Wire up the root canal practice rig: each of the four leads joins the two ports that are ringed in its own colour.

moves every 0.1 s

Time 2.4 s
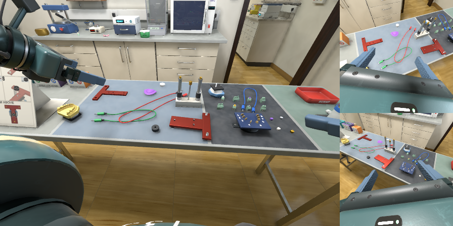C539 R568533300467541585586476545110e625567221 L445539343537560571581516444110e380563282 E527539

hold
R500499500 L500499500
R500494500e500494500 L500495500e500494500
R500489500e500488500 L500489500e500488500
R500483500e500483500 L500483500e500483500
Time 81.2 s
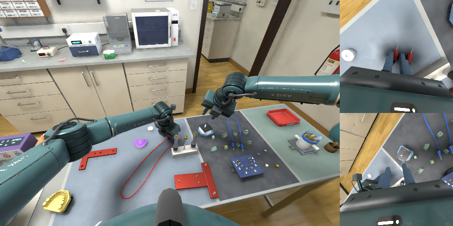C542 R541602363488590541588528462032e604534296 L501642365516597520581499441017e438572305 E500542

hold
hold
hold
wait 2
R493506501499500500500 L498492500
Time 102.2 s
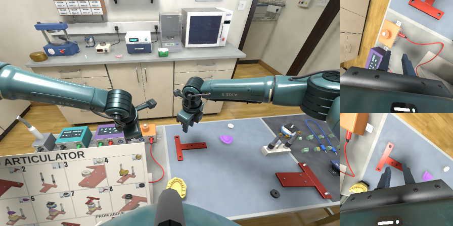C542 R522614356500599516564488576032e580540309 L471605342503593537529535411031e403523300 E500542

R538493523511475495500 L539472503503530503500e516481504
R537492525512474496500 L539471503504530503500
R534491525512475497500 L537472504504527502500
R527493521510480498500 L530476503503522502500
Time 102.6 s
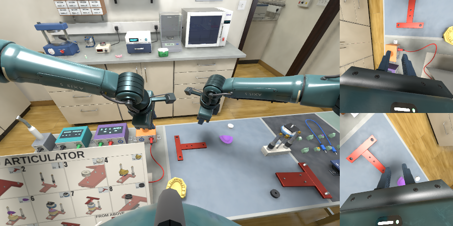C542 R537610366497595532532470590032e592538304 L486593343516591539490540409031e410516302 E500542

R519496515506486499500 L520483502502515501500
R510498509503492500500 L510491502501508500500
L503497501
hold
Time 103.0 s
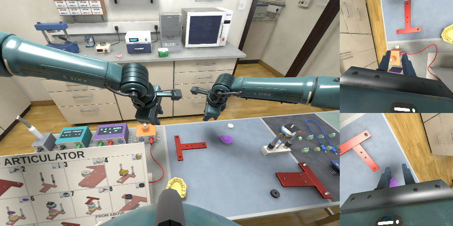C542 R540609369494593536523466591032e597538301 L490589343519590538480541411031e412514302 E500542

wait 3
B500499500
B500497500
B500495501
B500493501
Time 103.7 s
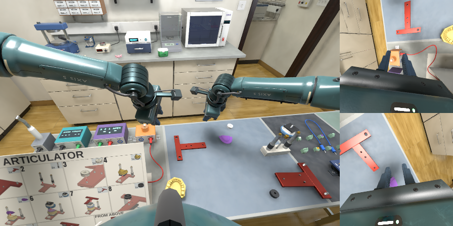C542 R540609369494593536523466591032e597538302 L490589343519590538480541411031e412514302 E500542

B500492502
B500490502
B500488502
B500485502
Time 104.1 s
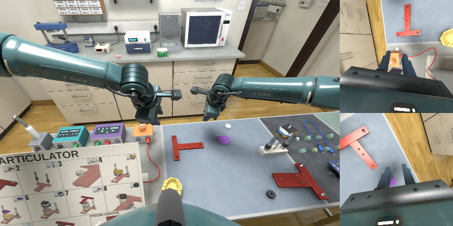C542 R540609369494593536523466591032e597538302 L490589343519590538481541411031e412514302 E500542

B500483503
B500482503
B500481503
B500479503
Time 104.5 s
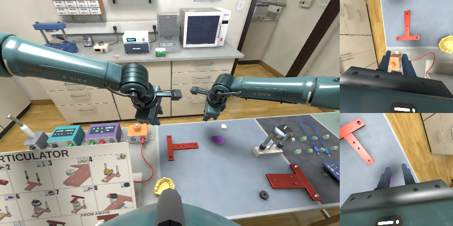C542 R540609369494593536523466591032e597538302 L490589343519590538481541411031e412514302 E500542

B500477504
B501475504
B501474505
B500473505
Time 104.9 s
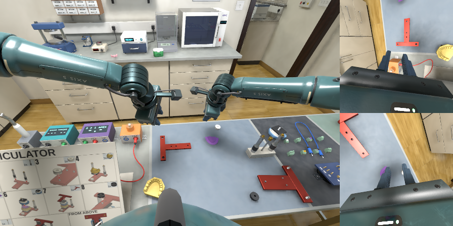C542 R540609369494593536523466591032e596538302 L490589343519590538481541411031e412514302 E500542

B500471505
B500469505
B500468505
B500467505
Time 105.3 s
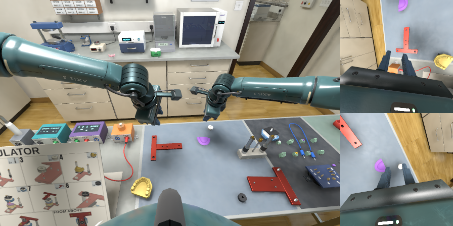C542 R540609369494593536523466591032e596538301 L490589343519590538480541411031e412514302 E500542

B501466506
B501464506
B500464506
B500463506
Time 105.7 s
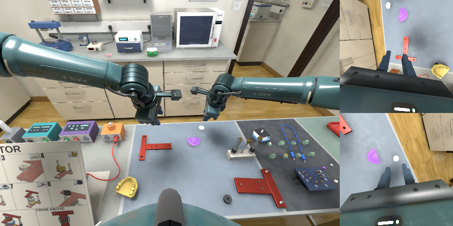C542 R540609369494593536523466591032e597538301 L490589343519590538480541411031e412514302 E500542

B500462507
B501461507
B500460507
B500460506
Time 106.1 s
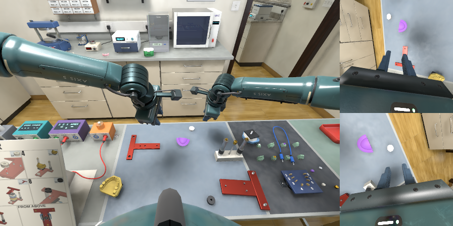C542 R540609369494593536523466591032e596538301 L490589343519590538480541411031e412514302 E500542

B500459506
B501459507
B501458507
B501458507
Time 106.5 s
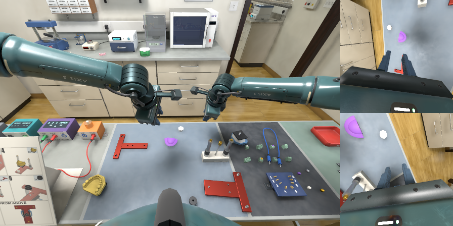C542 R540609369494593536523466591032e597538301 L490589343519590538481541411031e412514302 E500542

B500458507
B500458507
B500457507
B501458507
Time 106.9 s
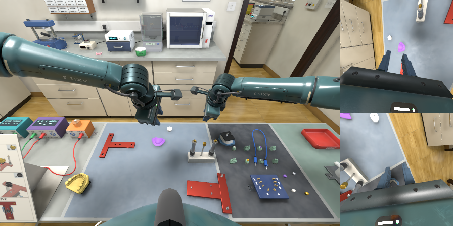C542 R540609369494593536523466591032e596538302 L490589343519590538480542411031e412514302 E500542

B501458507
R500500500 B500459507
B500459507
B500459507
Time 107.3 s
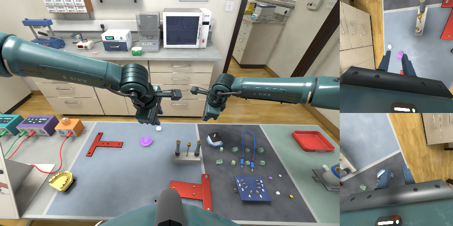C542 R540609369494593536523466591032e597538302 L490589343519590538481541411031e412514302 E500542

B501460507
B501461506
B500461506
B500462506
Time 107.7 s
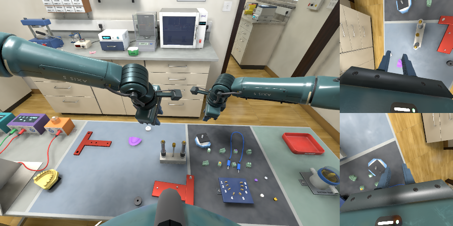C542 R540609369494593536523466591032e597538301 L490589343519590538481541411031e412514302 E500542

B500463507
B501464507
B500465506
B500466505
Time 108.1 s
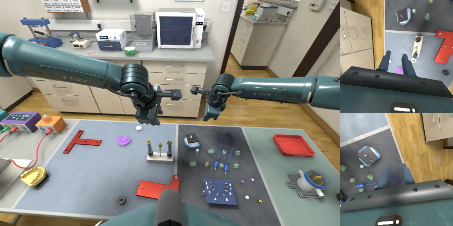C542 R540609369494593536523466591032e596538301 L490589343519590538480541411031e412514302 E500542

B500467505
B501469505
B501470505
B500471505
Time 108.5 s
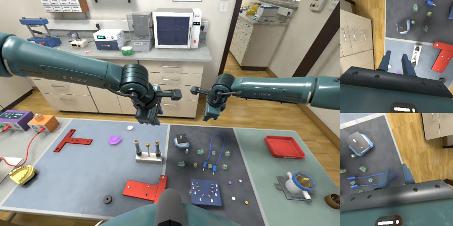C542 R540609369494593536523466591032e597538301 L490589343519590538481541411031e412514302 E500542

B500473505
B500474504
B500476504
B500478504
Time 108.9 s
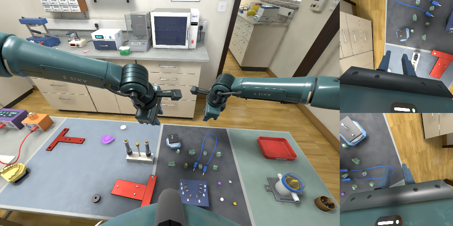C542 R540609369494593536523466591032e596538301 L490589343519590538480541411031e412514302 E500542

B500479504
B500481503
B500483503
B500485502
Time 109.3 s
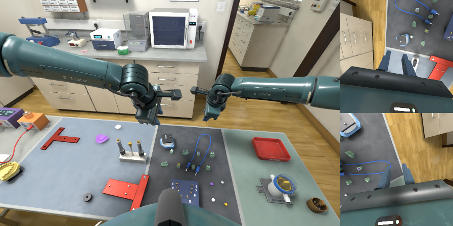C542 R540609369494593536523466591032e596538302 L490589343519590538480541411031e412514302 E500542

B500486502
B500488502
B500490502
B500492501
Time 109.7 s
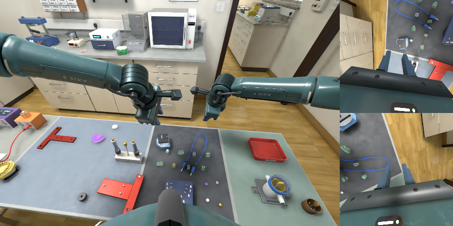C542 R540609369494593536523466591032e596538301 L490589343519590538480541411031e412514302 E500542

B500494501
B500496501
hold
hold
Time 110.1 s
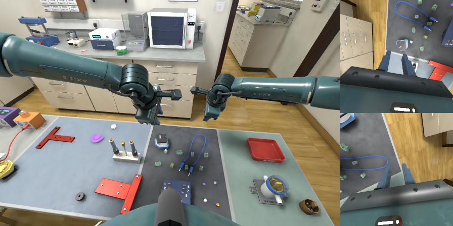C542 R540609369494593536523466591032e596538301 L490589343519590538480541411031e412514302 E500542

R500502500
R499510500497499500500
R499521500494498500500
R498535501491497500500
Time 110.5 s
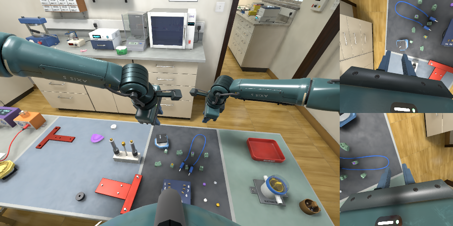C542 R540614369493595532522470593032e595540303 L490589343519590538480542411031e412514302 E500542

R498544502489497499500
R497545501490497499500
R498539500492497500500
R499532500494498500500
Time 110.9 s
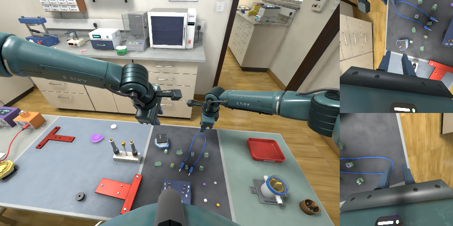C542 R539631370493598518517484597032e586550306 L490589343519590538481541411031e412514302 E500542

R499525501496499500500
R499518500498499499500
R499513500
R500509500
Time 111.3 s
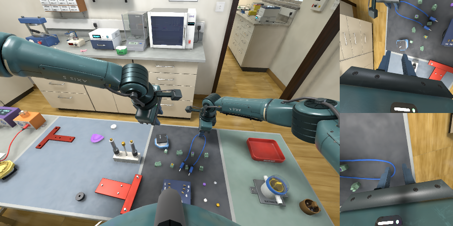C542 R539639370493599514516488598032e581556306 L490589343519590538481541411031e412514302 E500542

R500508500
hold
hold
hold
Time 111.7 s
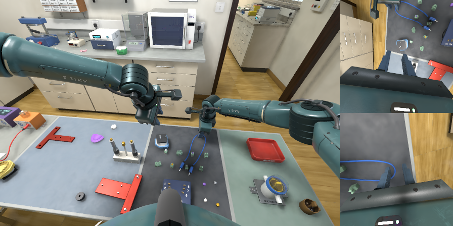C542 R539641370494599514516487598032e581557307 L490589343519590538481542411031e412515302 E500542

R501502501498500499500
R502501503496500497500
R504501507495501496500
R504501510496501496500
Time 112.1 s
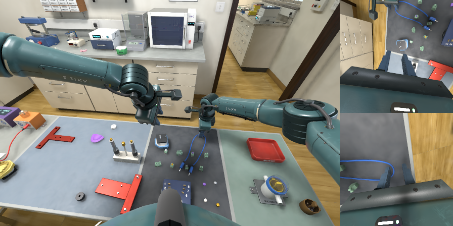C542 R540642371497600509516492598032e576558308 L490589343519590538481541411031e412514302 E500542

R505500511
R506500512499500499500
R507500512
R505500510
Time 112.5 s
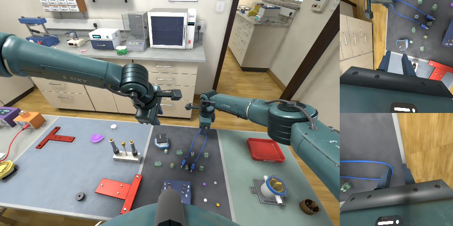C542 R542642376499600506516494599032e569560309 L490589343519590538481541411031e412514302 E500542

R503500506
hold
hold
R501500502
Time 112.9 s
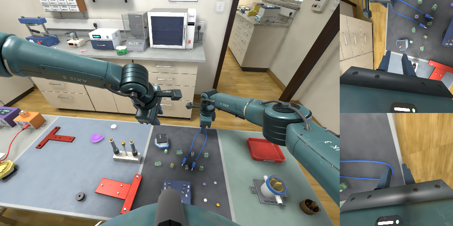C542 R543642378499600506516494599032e567560309 L490589343519590538480542411031e412514302 E500542

R502498503
R500489499500499500500
R497477494500496500500
R494468483500489501500
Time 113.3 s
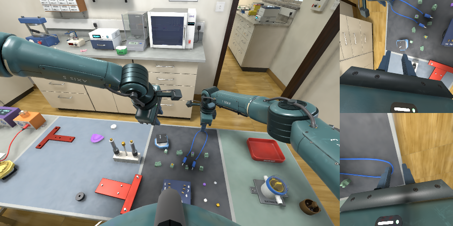C542 R543637377499600506513494599032e571557309 L490589343519590538481541411031e412514302 E500542

R490465471499481503500
R487470461498474503500
R485479457497469504500
R483488455496466504500
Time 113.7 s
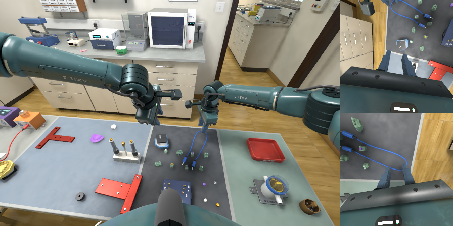C542 R537625363493600504479495598032e586548306 L490589343519590538480541411031e412515302 E500542

R484494455496466504500e516492494
R484497454495466503500e510495496
R484499455495466502500
R484502456495467502500
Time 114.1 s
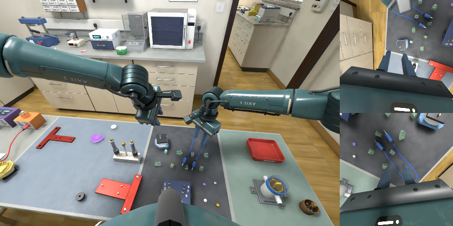C542 R531623344490599494436498576032e592546304 L490590343519590538480541411031e412515302 E500542

R485505458495468502500
R489509467496476501500
R491512477497483501500
R496508489498491501500
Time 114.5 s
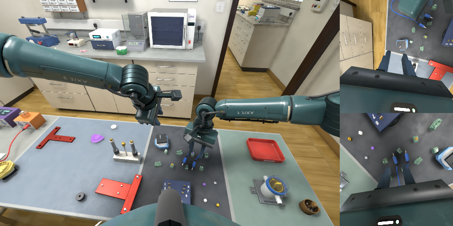C542 R525627330492599486412500548032e591548304 L490589343519590538481541411031e412515302 E500542

hold
R500500500500500500500
hold
R500502500500500500490
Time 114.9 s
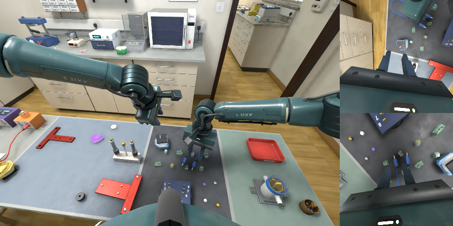C542 R525628329492599485411500545031e591549304 L490589343519590538480541411031e412515302 E500542

R500510500500499500500
R501519499500498500500
R501525498500498500500
R500526498500498500500
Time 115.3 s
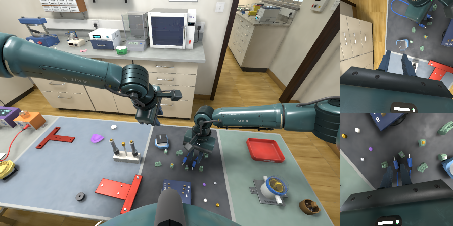C542 R525636328492598484410500543022e590552304 L490589343519590538480541411031e412515302 E500542

R499521498
R500515498
R500511500
R500509500
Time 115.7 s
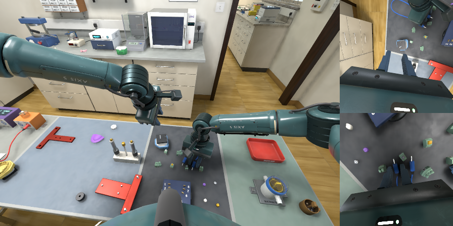C542 R525642328492599484410500543022e588556304 L490589343519590538480541411031e412515302 E500542

R500505500
hold
hold
R500502499500500500479
R500501500
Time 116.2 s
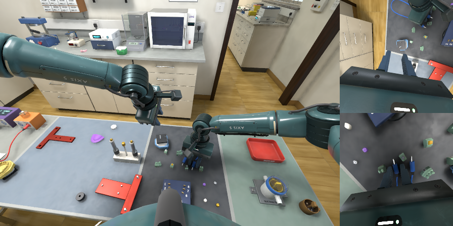C542 R525642328492599485410499543019e588557304 L490590343519590538481542411031e412515302 E500542

hold
hold
hold
hold
hold
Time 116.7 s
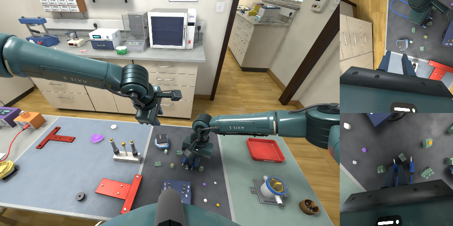C542 R525642328492599485410499543011e588557304 L490589343519590538481541411031e412515302 E500542

R502491501501500501500 L500501500499506500500
R504480503502500502500 L500503499497514501500
R505471508504500505500 L503508497495522502500
R506470510505501507500e522482492 L507512496493528503500
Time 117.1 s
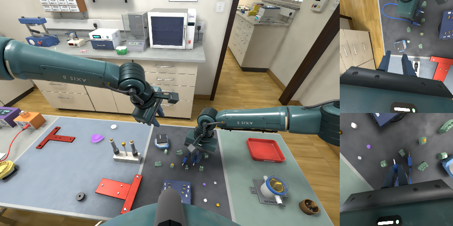C542 R527634330487599489410493542011e593553302 L491592343525593528459536416031e411517302 E500542

R508472512506501508500 L511516495493531504500
R508476512507501508500 L513517494494532504500
R508480513507501509500 L515520493494533505500
R508484513507501509500 L517520494495532506500
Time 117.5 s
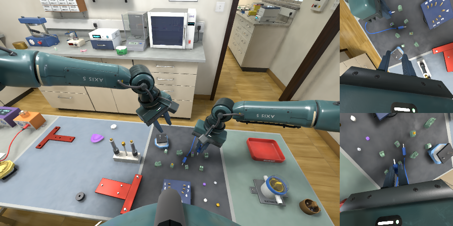C542 R530623335475597500412478542011e602548297 L497599340527596507424526441031e415525306 E500542

R509487514508502509500 L519522493496532506500
R509489513508502509500 L519522493496533506500
R509490513508502509500 L519523493497533507500
R509490513508502509500 L520524493498533508500
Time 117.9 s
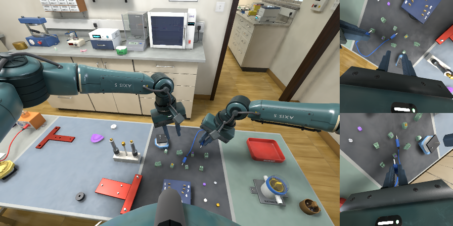C542 R534619341463592512417462541011e610547291 L505608337517598491403516481031e428533311 E500542

R509491514508502509500 L520525493499532508500
R509490514508502510500 L520526493500532507500
R509491513507502509500 L519527494501532507500
R508491512507502508500 L518527494502530507500
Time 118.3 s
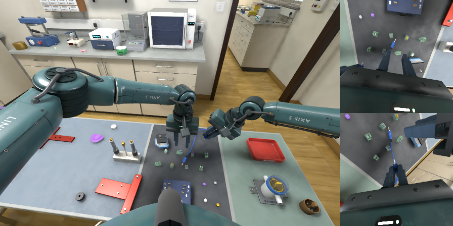C542 R538614346452585523424447538011e616549285 L513619334501599487404505527031e446541312 E500542

R506493510505502507500 L514525495502523505500
R504496507504501505500 L509522497501515503500
L504513499501507502500
R500499501
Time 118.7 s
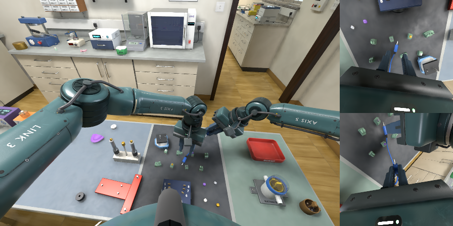C542 R539613349448581528428441537011e618549282 L517627333494599489411500545031e455546311 E500542

hold
L500499501
L500501501500500499490
L500510499
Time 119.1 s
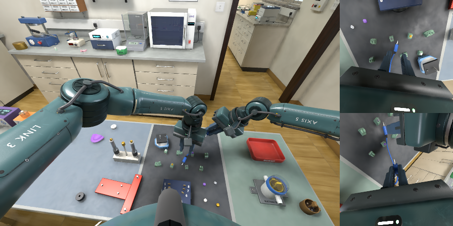C542 R539613349448581528428441537011e618549282 L517627333495599489411500545023e455546311 E500542

L500521497
L500527496
L500527497500501500500e507513497
L500522497
